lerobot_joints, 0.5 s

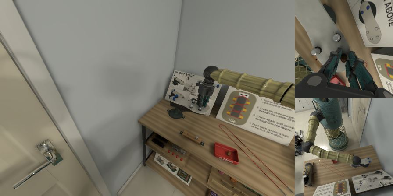R joints 102 28 76 78 -78 -85 -161, 886 -114 173, 0 -1 -100, 48 -88 1, 22. Torso joints 604. Camera 134 29 671, 78 28 -56, 34 -94 0
{"j1.pos": 102.3, "j2.pos": 28.5, "j3.pos": 75.8, "j4.pos": 77.8, "j5.pos": -78.1, "j6.pos": -85.0, "j7.pos": -161.2, "grip.pos": 20, "t1.pos": 603.9}

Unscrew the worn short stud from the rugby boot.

{"j1.pos": 115.5, "j2.pos": 23.0, "j3.pos": 52.7, "j4.pos": 78.3, "j5.pos": -60.7, "j6.pos": -71.3, "j7.pos": -125.7, "grip.pos": 20, "t1.pos": 605.1}
